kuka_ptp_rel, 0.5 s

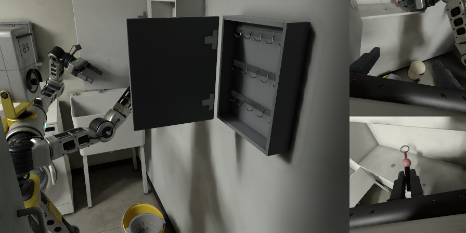R joints 86 -22 -6 43 18 -67 170, 685 106 1253, 70 55 -46, 62 -79 0, 11. L joints 86 73 -21 129 -80 89 29, 351 235 1309, 77 -40 -50, -50 -87 -7, 110. Torso joints 430. Camera 244 -1148 1667, 32 86 -39, 94 -35 0

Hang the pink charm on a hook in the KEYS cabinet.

R: PTP_REL {A1 -8.70, A2 1.24, A3 -2.72, A4 15.98, A5 -0.59, A6 -4.09, A7 -4.17}
R: GRIP(0.1)
